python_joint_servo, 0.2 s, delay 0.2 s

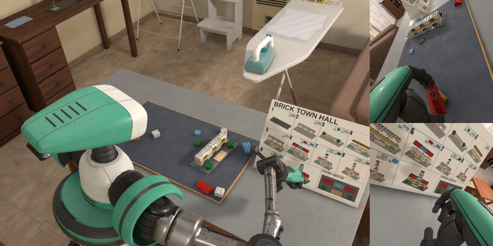R joints 72 65 -70 108 48 -68 60, 558 -289 102, 0 0 -100, 98 -22 0, 19, tips 17 23 106, 17 70 108, 6 43 74, -10 40 66, -21 39 60. L joints -24 52 40 111 90 -81 -53, 357 430 70, 0 1 -100, -66 75 1, 58, tips 15 -10 124, 24 -84 125, 7 -84 125, -10 -41 57, -22 -41 52. Torso joints 241. Base. Camera -217 -744 1148, 46 61 -64, 75 -65 -8
right.servo_j([1.252, 1.137, -1.225, 1.882, 0.830, -1.194, 1.039])
right.gripper.move(0.019)
right.move_thumb(0.017, 0.023, 0.106)
right.move_index(0.017, 0.070, 0.108)
right.move_middle(0.006, 0.043, 0.074)
right.move_ring(-0.010, 0.040, 0.066)
right.move_little(-0.021, 0.039, 0.060)
left.servo_j([-0.421, 0.907, 0.703, 1.943, 1.566, -1.405, -0.928])
left.gripper.move(0.058)
left.move_thumb(0.015, -0.010, 0.124)
left.move_index(0.024, -0.084, 0.125)
left.move_middle(0.007, -0.084, 0.125)
left.move_ring(-0.010, -0.041, 0.057)
left.move_little(-0.022, -0.041, 0.052)
torso.move(0.241)
base.move(0.000, 0.000, 0.000)

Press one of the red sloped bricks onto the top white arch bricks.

right.move_thumb(0.018, 0.023, 0.107)
right.move_index(0.017, 0.071, 0.108)
right.move_middle(0.006, 0.043, 0.075)
right.move_ring(-0.010, 0.040, 0.067)
left.servo_j([-0.080, 1.170, 0.246, 1.881, 1.790, -1.437, -1.156])
left.gripper.move(0.043)
left.move_thumb(0.015, -0.031, 0.121)
left.move_index(0.023, -0.073, 0.125)
left.move_middle(0.006, -0.073, 0.123)
left.move_ring(-0.010, -0.042, 0.056)
left.move_little(-0.021, -0.041, 0.052)
